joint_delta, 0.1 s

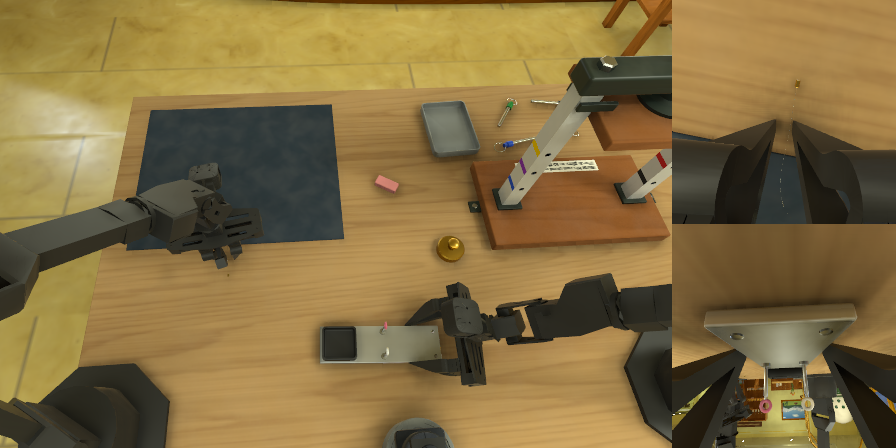R joints 72 17 130 144 21 -156, 163 -21 775, 3 77 -63, -100 4 0, 60. L joints 33 8 124 1 45 41, 342 287 773, 4 -4 -100, -15 99 -4, 13. Camera 19 139 1472, 47 -6 -88, -7 -100 3

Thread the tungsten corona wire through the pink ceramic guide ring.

R500500500500500500495 L496500500499508477501
